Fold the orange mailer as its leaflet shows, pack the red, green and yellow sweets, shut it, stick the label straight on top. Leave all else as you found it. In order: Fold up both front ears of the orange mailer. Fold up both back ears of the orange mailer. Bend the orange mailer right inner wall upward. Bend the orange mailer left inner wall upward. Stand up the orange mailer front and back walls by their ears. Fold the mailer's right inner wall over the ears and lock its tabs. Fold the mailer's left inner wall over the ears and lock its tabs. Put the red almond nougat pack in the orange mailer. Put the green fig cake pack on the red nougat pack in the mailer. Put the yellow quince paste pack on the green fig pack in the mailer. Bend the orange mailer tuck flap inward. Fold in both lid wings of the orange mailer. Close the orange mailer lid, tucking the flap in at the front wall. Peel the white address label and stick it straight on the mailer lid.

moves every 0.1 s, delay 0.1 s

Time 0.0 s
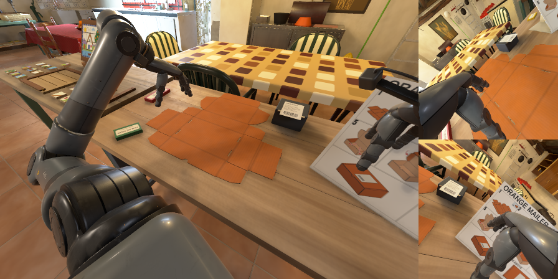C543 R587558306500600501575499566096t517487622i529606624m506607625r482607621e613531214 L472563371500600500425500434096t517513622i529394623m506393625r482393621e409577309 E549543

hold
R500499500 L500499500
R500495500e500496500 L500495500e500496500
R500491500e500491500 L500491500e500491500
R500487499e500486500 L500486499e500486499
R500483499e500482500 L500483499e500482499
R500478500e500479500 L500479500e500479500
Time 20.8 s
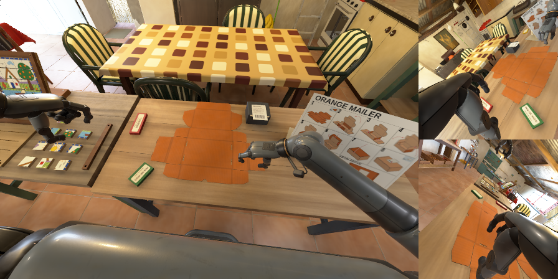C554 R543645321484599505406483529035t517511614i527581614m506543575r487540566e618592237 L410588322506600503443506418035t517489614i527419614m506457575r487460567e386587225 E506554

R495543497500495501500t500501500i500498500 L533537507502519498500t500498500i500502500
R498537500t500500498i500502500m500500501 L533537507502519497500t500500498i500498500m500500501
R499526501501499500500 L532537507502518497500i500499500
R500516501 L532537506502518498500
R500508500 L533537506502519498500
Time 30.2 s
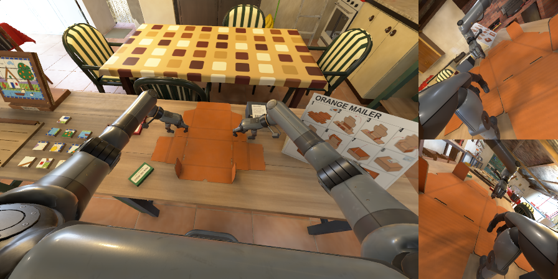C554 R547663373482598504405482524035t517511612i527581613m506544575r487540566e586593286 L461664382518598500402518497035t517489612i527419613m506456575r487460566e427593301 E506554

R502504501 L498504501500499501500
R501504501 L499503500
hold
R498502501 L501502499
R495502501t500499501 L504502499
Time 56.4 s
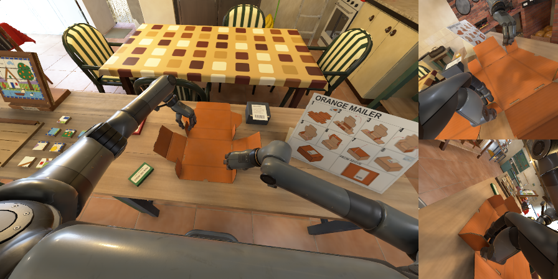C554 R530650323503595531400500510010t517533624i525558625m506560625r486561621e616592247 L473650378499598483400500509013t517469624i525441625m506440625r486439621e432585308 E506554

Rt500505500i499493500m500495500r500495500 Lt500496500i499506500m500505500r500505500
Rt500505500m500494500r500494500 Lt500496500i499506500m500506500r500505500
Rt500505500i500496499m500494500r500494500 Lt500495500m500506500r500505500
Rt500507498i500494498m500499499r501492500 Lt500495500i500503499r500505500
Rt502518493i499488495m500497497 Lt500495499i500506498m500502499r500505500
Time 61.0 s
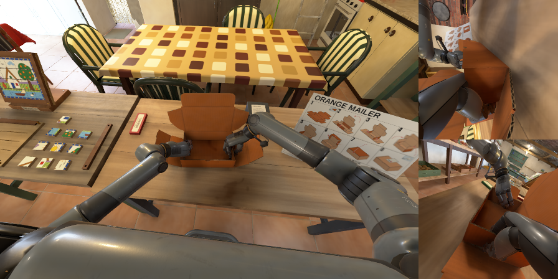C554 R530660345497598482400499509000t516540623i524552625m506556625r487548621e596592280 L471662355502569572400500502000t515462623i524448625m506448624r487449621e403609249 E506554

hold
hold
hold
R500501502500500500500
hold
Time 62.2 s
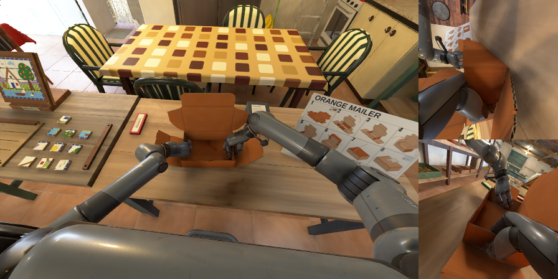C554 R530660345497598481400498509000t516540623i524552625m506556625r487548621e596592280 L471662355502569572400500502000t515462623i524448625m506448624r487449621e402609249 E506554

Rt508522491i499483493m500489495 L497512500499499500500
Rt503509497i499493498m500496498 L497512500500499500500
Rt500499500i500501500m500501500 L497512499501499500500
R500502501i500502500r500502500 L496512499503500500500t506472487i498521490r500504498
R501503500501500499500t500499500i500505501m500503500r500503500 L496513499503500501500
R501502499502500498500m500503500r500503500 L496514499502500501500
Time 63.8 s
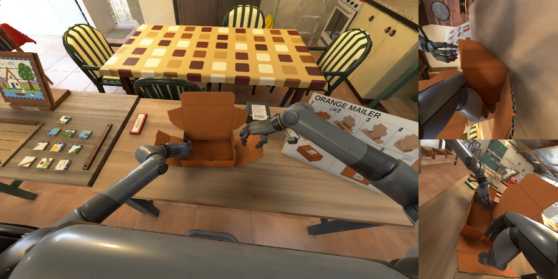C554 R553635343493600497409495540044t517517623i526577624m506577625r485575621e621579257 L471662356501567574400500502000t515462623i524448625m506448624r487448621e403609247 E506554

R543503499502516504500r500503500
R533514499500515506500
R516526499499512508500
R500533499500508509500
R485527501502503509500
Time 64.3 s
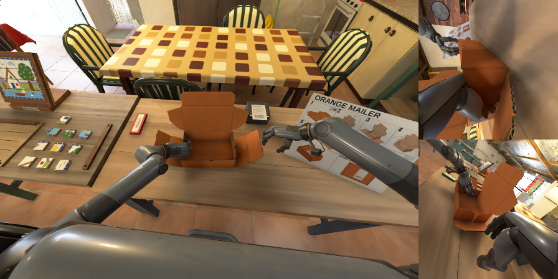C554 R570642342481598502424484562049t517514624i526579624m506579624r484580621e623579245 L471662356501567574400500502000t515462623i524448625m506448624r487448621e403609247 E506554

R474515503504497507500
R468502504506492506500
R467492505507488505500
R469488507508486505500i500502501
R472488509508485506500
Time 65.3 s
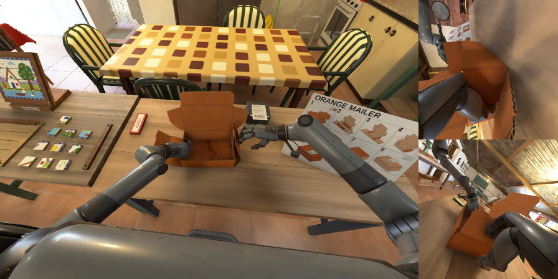C554 R542641347453588509415452521049t517514624i526579625m506579624r484580621e608596259 L471662356502567574400500502000t515462623i524448625m506448624r487448621e403609247 E506554

R475510505505487505500i500502499e480507523
R476512505506490501500
R478512504507493497500
R481511504507496494500
R486510503507499492500
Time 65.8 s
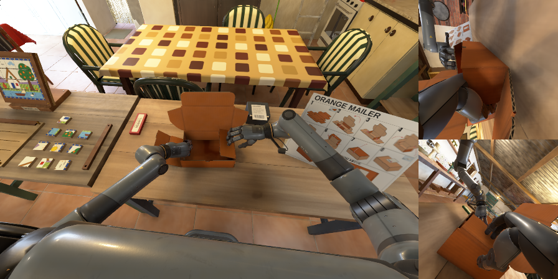C554 R530646349449585509414449498049t517514624i527580624m506579624r484580621e600599267 L471662356501567574400500502000t515462623i524448625m506448624r487448621e403609247 E506554

R492507503505501493500i500500501
R496504502503501495500i500499501
R498502502m500501501
Ri500498500
Ri500498500
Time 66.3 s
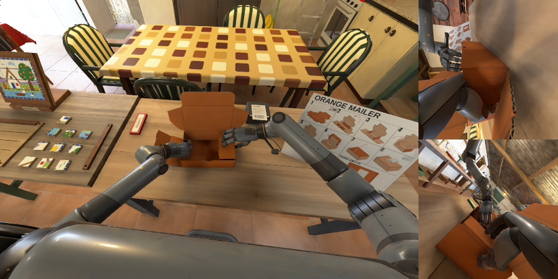C554 R527648350456589515410456495050t517514624i527581625m506580625r484580621e601599267 L471662356501567574400500502000t515462623i524448625m506448624r487448621e403609247 E506554

Rm500499500
R499502502i500498500
R498503502501500497500
R497504503503501494500i500497500
R496505504506503491500
R496506505509503488500i500498499
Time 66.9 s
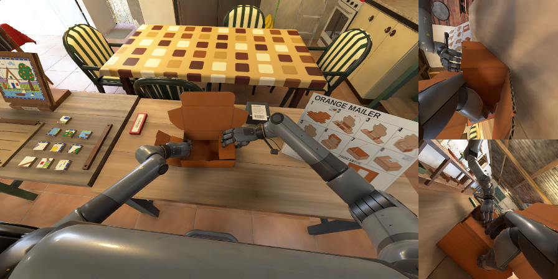C554 R527649351461590519408462495049t517514624i527580625m506579625r484580621e602598266 L471662356501567574400500502000t515462623i524448625m506448624r487448621e403609247 E506554

R496508505511503486500
R497509505512504486500m500496500r500497500
R499510505513504488500m500494500r500495500
R501510504513504491500i500500501m500494500r500495500
R503510504513504493500m500494500r500495500
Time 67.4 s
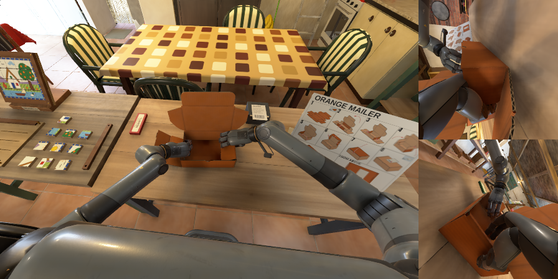C554 R527652353485590540401485496046t517514624i526579624m506575625r485576621e605598263 L471662356501567574400500502000t515462623i524448625m506448624r487448621e403609247 E506554

R505510503513503494500m500494500r500495500
R505509503512502495500m500497500r500495500
R506509503510502497500t500507499i500496499m500497498r500497500
R506507503508501498500m500498498
R506505503506501498500t500507500i500495500m500496499r500498500
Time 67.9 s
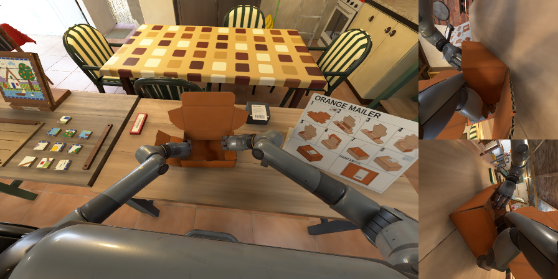C554 R530656355494580559400494498041t517517623i526578625m506571625r485570621e605601256 L471662356501567574400500502000t515462623i524448625m506448624r487448621e403609247 E506554

R505504502505502499500t500505500i500495500
R504504501503503501500t500505500i500495500m500495500r500498500
R504504501t501506499i499493499m500493499r500497500
R503504501500502501500t501506499i499493499
Rt501505499i499493499
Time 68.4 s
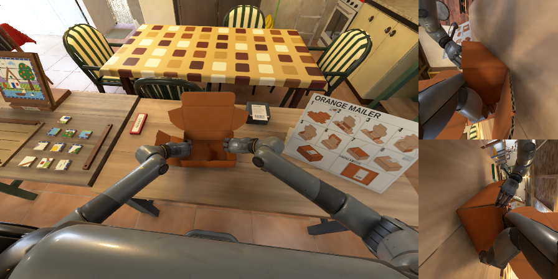C554 R532657355495576564400494500031t517526623i526576625m506571625r486567621e605603253 L471662356501567574400500502000t515462623i524448625m506448624r487448621e404610247 E506554

R501503501t500504499i499493499m500493498r500498499
R501503501499501500500t500504499i499493499m500493498r500498499
R501503502t500506499i499490499m500491498r500498499
Rt500507499m500491498r500499500
R502503501500500500500t500507498i499490498m500490498
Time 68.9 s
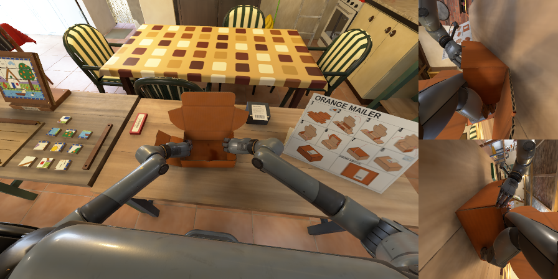C554 R531658354495576565400492502022t518532621i526572624m506568625r486565620e604604252 L471662356501567574400500501000t515462623i524449625m506448624r487448621e404610247 E506554

R502503501501500501500t501509498i499490498m500490498r500499500
R502504502501501502500t501510497i499489497m500489497
R503504502501501502500t502511497r500498500
R503504502501501502500t502512496
R502504502501500502500t502513496i499490498m500489496
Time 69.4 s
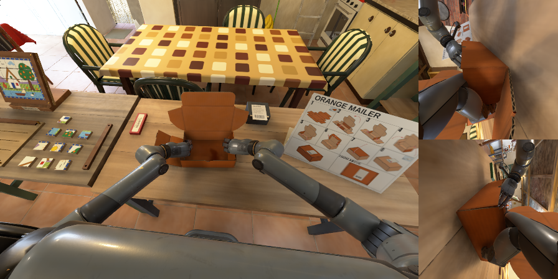C554 R531658354493574567401489502017t517534621i525568624m506566626r486564621e604604251 L471662356501567574400500502000t515462623i524449625m506448624r487448621e403610247 E506554

R502505502501500503500t503513496r500497499
Rt503515495i499488497m500488496
R502504502500501501500t504516495i499488497m500487496
Rt504517494m500487495
R501504502t505518494i499487497m500486495r500496499
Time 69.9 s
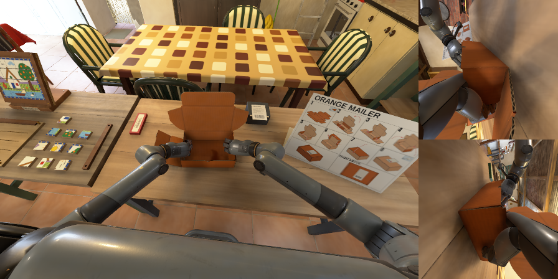C554 R531658354491572569401486502014t516535621i525566624m506565626r486564621e605604250 L471662356501567574400500502000t515462623i524449625m506448624r487448621e403609247 E506554

Rt505519493i499487496
Rt505520493i499486496m500485495
Rt506521492m500485494r500495499
hold
Rt506522491
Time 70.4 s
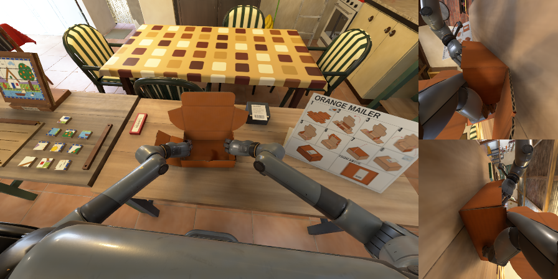C554 R531658354491572569401486502012t516535621i525564624m506563626r486563621e605604250 L471662356501567574400500502000t515462623i524449625m506448624r487448621e403609247 E506554

hold
hold
R500506502t507522491r500494498
R500508502
R500510502
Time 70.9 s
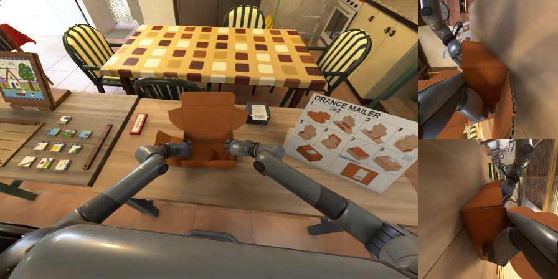C554 R531659355491572569401486502011t516536621i525564624m506563626r486563621e605604250 L471662356501567574400500502000t515462623i524449625m506448624r487448621e403609248 E506554

R500512502 L497514499
R500514502
R500515502t505520492i499487495r500496499
R500517502
R500517502
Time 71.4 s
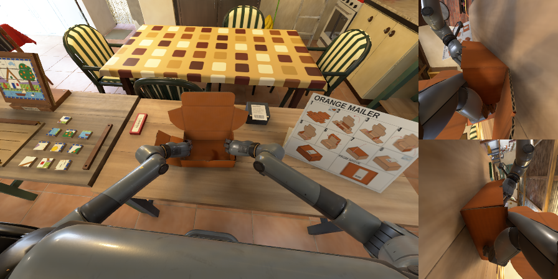C554 R531659355492572569401486502007t514537620i525561623m506561625r486562621e604604251 L471662356501567575400500501000t515462623i524449625m506448624r487448621e403610248 E506554

R500517502
hold
hold
hold
hold
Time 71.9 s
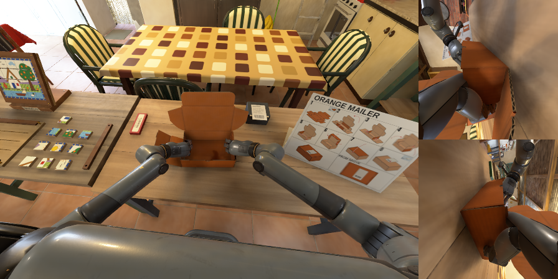C554 R532659355492572569401486503005t514538620i525559623m506560625r486562621e604604251 L471662356501567574400500501000t515462623i524449625m506448624r487448621e403610249 E506554

hold
R499515502
R499513502
R499509502
R499505502
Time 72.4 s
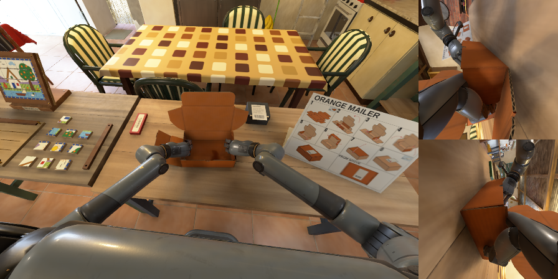C554 R532659355493573568401487503005t514538620i525558623m506560625r486562621e604604251 L471662356501567574400500501000t515462623i524449625m506448624r487448621e403610248 E506554

R499501502
R499499502
R498498502
hold
hold
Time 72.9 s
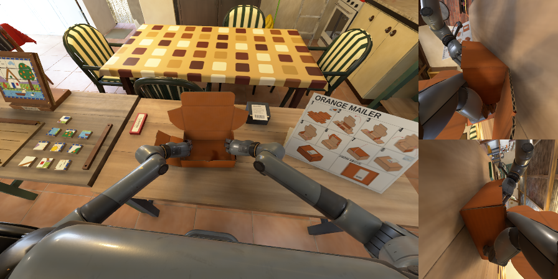C554 R531658354492573568401487503005t515537620i525558623m506560625r486562621e605604250 L471662355501567574400500502000t515462623i524448625m506448624r487448621e403609247 E506554

hold
hold
hold
Rt504520492r500496498
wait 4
R499500502
hold
R498501502
hold
hold
R499502501t504518493i499493497m500490495r500497499
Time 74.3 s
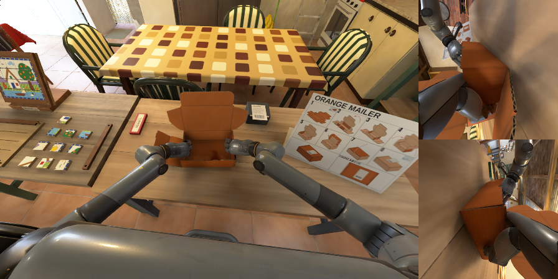C554 R531658355492573568401487503005t514537620i525558623m506560625r486562621e604604250 L470662355501567574400500502000t515462623i524448625m506448624r487448621e403609247 E506554

R499504501t504515495i500494498m500491496
R499508501t504514495i500495498
R499510501t503512496i500496498m500492496r500498499
R499514501
R499518501t503511497i500497499
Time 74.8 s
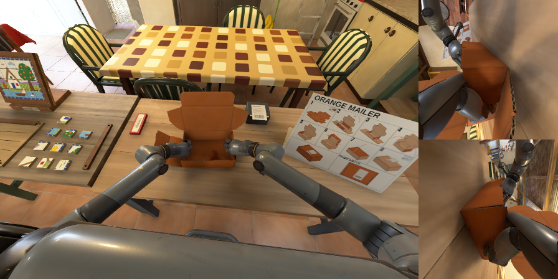C554 R531659355491572569401486502005t514537620i525558622m506560625r486562621e604604252 L470662356501567575400500501000t515462623i524448625m506448624r487448621e403610248 E506554

R499519501t505511497m500493497
R500520500t505511497r500499500
Rt505511497
R500519500m500495498 L497514499
Rt505511497r500499500
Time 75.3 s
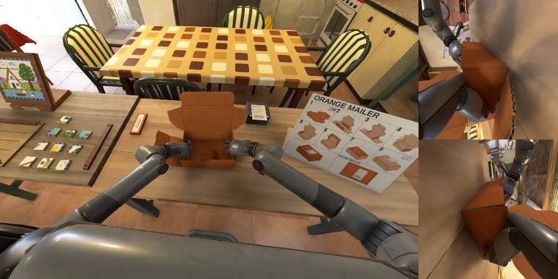C554 R531660356492573568401486503005t513536621i524557622m506558624r486561620e604604252 L470662356501567575400500501000t515462623i524448625m506448624r487448621e403610248 E506554

L498514499
hold
Rr500499500
L499502503499500500500
Rr500498500
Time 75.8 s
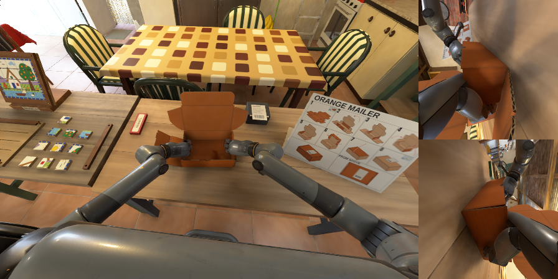C554 R531660356492573568401486503005t513535621i524557622m506558624r486561621e604604252 L470662356501567574400500501000t515462623i524448625m506448624r487448621e403610248 E506554

L500503504
hold
Rr500498499 L500502503499500500500
L500502503499500500500
L500502503
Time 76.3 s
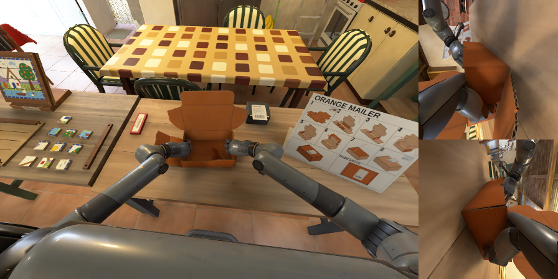C554 R531660356491573568401486503005t513535621i524556622m506558624r486560621e604604252 L471662356501568574400500501000t515462623i524448625m506448624r487448621e403609248 E506554

hold
Lt505473488i498520491r500503499
R501516500501499499500t506520492i500495498m500493497r500497499 Lt502487495i499510496m500504498r500502499
R501515501501499498500t506521492i500494498 Lt500501500i500501500m500501500r500500499
R500513501501499496500t506524490i499492497m500490496 Li500499500m500499500r500499500
R500511501501499494500 Lt500501500i500497501m500498500r500498500
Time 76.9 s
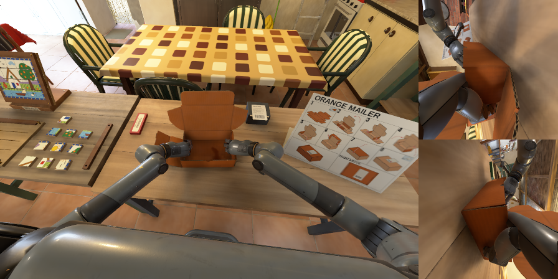C554 R531660356493574567401489502004t513536621i524556622m506557624r486560620e604604252 L471662356501568574400500501000t515464623i524448625m506448625r487448620e403609248 E506554

R500509502502499494500i499492497 L499505502501500500500t500501500i500497500m500497500r500497500
R500507503502499494500m500490496 L498509499503500500500t500502500i500497500m500496500r500496500
R500506502501499495500 L498502496t501509500i501491498m500490500r499492500
R500506503i499491497 L498489492t502514500i502480498m500488500r499487500
L498477492498500500500t502511500i502483499m500489500
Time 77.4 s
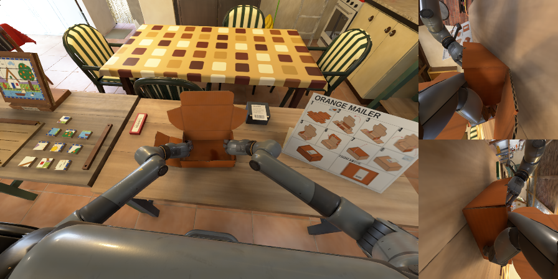C554 R531660355498574568400497500004t514537621i524556622m506557624r486559620e603605252 L470660353500567575400499501017t516473623i525440625m506438624r486438620e403609244 E506554

L498469494494498499500t501503500i501491500
L498472496489496499500t500498500
R501506500 L498478499485495499500i500502500e499499510
L496481502483494498500i500501500
L496483502482493498500t500501500i500499500m500499500r500498500
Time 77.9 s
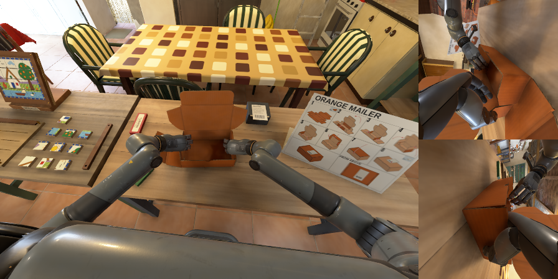C554 R531660356498573568400497500004t514536621i524556622m506557624r486559620e602605252 L468646351497581559400501493027t517475623i525432625m506431624r486432620e400607247 E506554

L494484501482493499500t500506500i501493500m500493500r499493500
L492484501483493498500t500511500i501489500m500489500r499489500
L485486500484492496500
L475488499485491495500
L465491497487489494500
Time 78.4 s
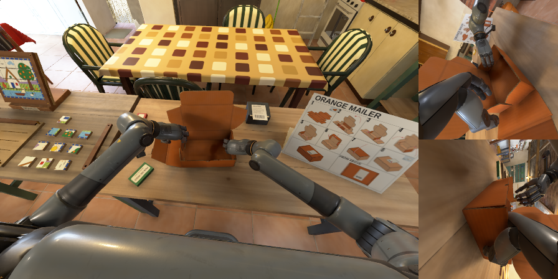C554 R531660355498573568400497500004t514536621i524556622m506557624r486559620e602605252 L461638349495595531403503477048t517485623i526421625m506421624r485421620e397603254 E506554

L460493496488487492500
L457494495489487492500e492495483
L457494495489487492500
L459497496489487492500
L462501496490487492500
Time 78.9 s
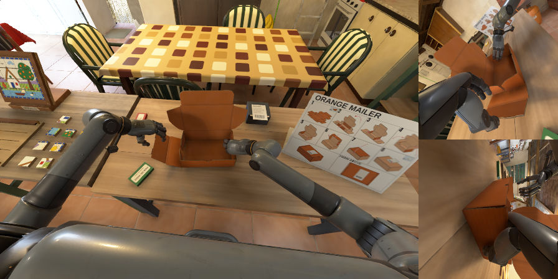C554 R531660356498573568400497500004t514536621i524556622m506557624r486559620e603605252 L439634345506599510412510453049t517486623i527420625m506420624r485421620e393600246 E506554

L471513496492487491500
L484526497494488490500
L500531499497492490500
L513528501501497491500
L523517502504503492500
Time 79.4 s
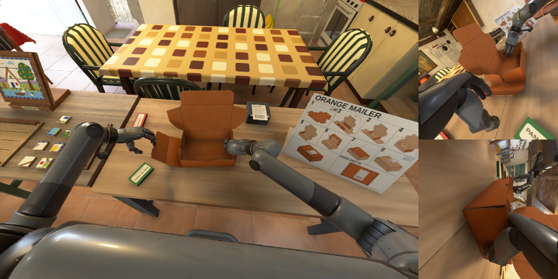C554 R531660356498573568400497500004t514536621i524556622m506557624r486559620e603605252 L434645344523597505424521438048t517486623i527420625m506423623r485421620e397604241 E506554

L530504502506509493500
L533493504507512494500m500496501
L532488506508514495500m500496502
L528489508508516495500m500495502
L525493508507516494500
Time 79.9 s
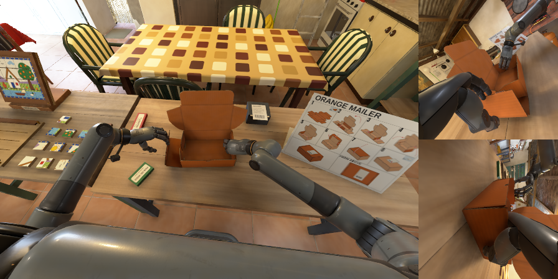C554 R531660356498573568400497500004t514536621i524556622m506557624r486559620e602605252 L450642346536593510416537460049t517486623i527420625m506421625r485421620e401608246 E506554

L524497508506516493500i500501500
L524501508506516493500
Rt505523491i499490496r500499500 L524505507505516493500
L524508505505516494500i500502500
L523510504505513496500
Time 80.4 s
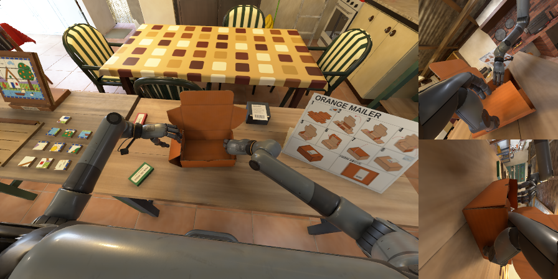C554 R531660356498573568400497500004t514536621i524556622m506557624r486559620e603605252 L463643349551586507415552491051t517486623i527420625m506419625r485421620e407610260 E506554

L523512504506510499500m500499500
R500506500500500499500 L523518503506507503500
Rt505525489i499492496r500497499 L523523503506504506500t500496501m500502499r500505500
R497506502 L520526503505502505500t499493501i499506500m500504499
R500504505499500500500 L500503505499500500500t498492501i499512499m500505499 B500500500
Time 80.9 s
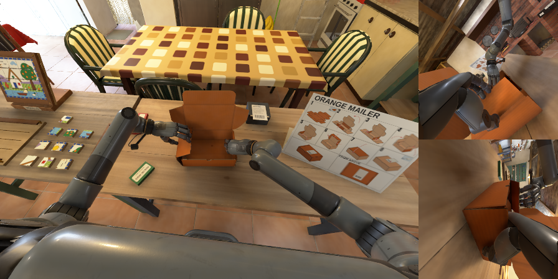C554 R532660357499573568400498501004t514535622i524555622m506556624r487557620e602605254 L472642352544589513410544506047t520477621i528407625m506420624r485424621e409610266 E506554

L493502505497500498500i498519500
Lt500496500
Lt500495499i499512499
R499504500 L501505501t500497499m500499500
Rt504523491r500499500 Lt500495499i499511499
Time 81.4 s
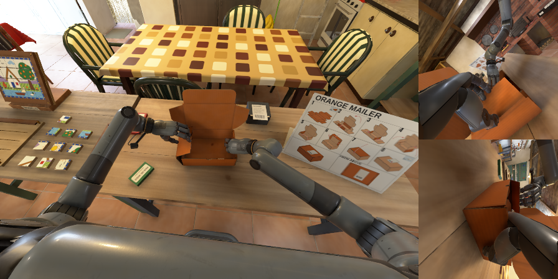C554 R532660357500573568400499501004t514536622i524556622m506556624r487557620e602605253 L470641351545588511411545505048t517483623i527414625m506423624r485426621e409610265 E506554

Rt503520492i500493497m500492496 L499505501499500500500t500498500i499508500m500497500r500497501
R498505500t503518493i500494498m500493497 L498504501498499501500t500505501i500501500m500492500r499490501
R499507500i500495498 L499502501496499503500t500512501i500496500m500488501r499486500
R499508499t503517494m500494497 L498501501494498504500t501513500i501494500r499487500
R500509499t503516495i500496499 L497500502495499503500t501513500i501493500m500494500
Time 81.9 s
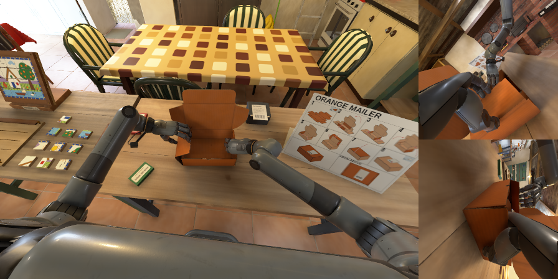C554 R532660356499573568400498501004t514535622i524556622m506556624r487557620e602605252 L470642351542591507409542501065t517493624i527412625m506412625r484412621e408609266 E506554

Rm500494498 L496500502496500501500t500505500m500497500
Ri500497499m500495498 L496503502498501498500t500501500i500499500
L497505502499502495500m500499500
L498507502500502493500i500501500
Rt503515495r500500501 L499508502501501491500t500498500i500502500m500501500r500501500
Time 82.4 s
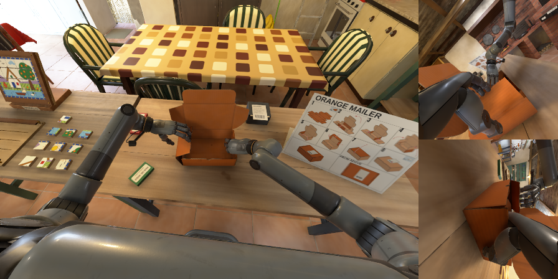C554 R532660356499573568400498501004t514535622i524556622m506556625r487557620e602605252 L468642351547588503412547502073t517498623i528409625m506408625r483409621e409609267 E506554

L500508502501501490500t500492500i499508500m500507500r501506500
Rr500499500 L501508502501501489500t500489500i499511500m500512500r501511500
R499509500r500498499 L504507502501500492500t500495500i499505500m500511500
L507506502t500496500i500505500m500505500r500504500
L508505502501500499500t500498500i500501500m500499500r500504500
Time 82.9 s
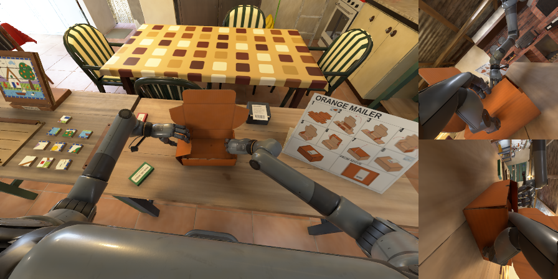C554 R532660357500573568400498501004t514535622i524556622m506556624r487557621e602605253 L470645352560580505420560503056t517490624i527417625m506418625r484419621e413612267 E506554

L509504502501500500500t500490500i500505500m500501500
L508504502502500503500t500494500i500503500
L507505502503499506500t500494500i500505500m500503500r500502500
L506505502504499509500t500496500i500505500m500504500r500504500
L505505502504499511500t500496500i500506500
